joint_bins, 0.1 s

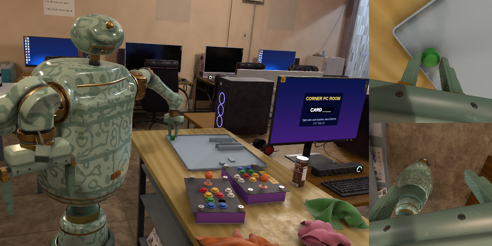R joints -41 77 70 131 158 -147 114, 274 -435 1111, 0 1 -100, -40 -92 -1, 110. L joints 88 116 -128 59 138 -65 -145, 7 768 878, 0 0 -100, 100 -8 0, 32. Torso joints 360. Base. Camera 765 -868 1463, -37 89 -27, 91 41 7

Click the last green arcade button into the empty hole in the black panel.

128 128 128 128 128 128 128 255 128 129 128 130 126 131 127 0 128 128 128 128
